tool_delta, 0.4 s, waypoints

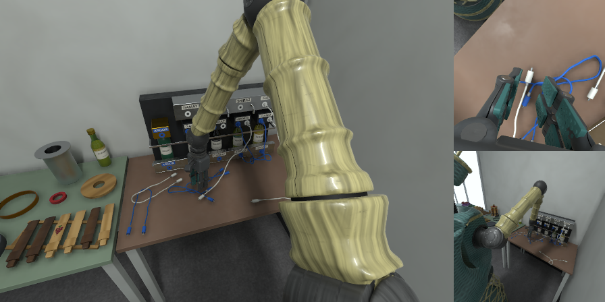R -121 649 632, -5 100 -6, -73 1 68, 34. Base. Head -42 37. Camera 762, 0 60 80, 100 0 0

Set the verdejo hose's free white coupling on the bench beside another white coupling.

R505511546499500497500 B500500500 E501500
